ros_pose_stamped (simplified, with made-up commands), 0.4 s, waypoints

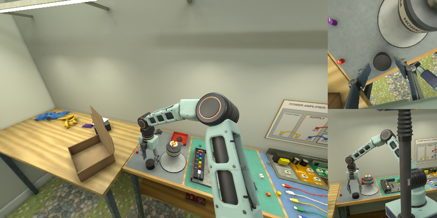R 509 247 59, 0 -1 -100, -48 -88 1, 76. Camera 11 139 673, 88 4 -47, 5 -100 0
pose: {position: {x: 0.5093, y: 0.2467, z: 0.0593}, orientation: {x: 0.969, y: -0.248, z: 0.002, w: 0.005}}
gripper: {position: 0.0762}

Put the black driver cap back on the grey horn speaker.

pose: {position: {x: 0.5084, y: 0.2482, z: 0.0313}, orientation: {x: 0.969, y: -0.248, z: 0.002, w: 0.004}}
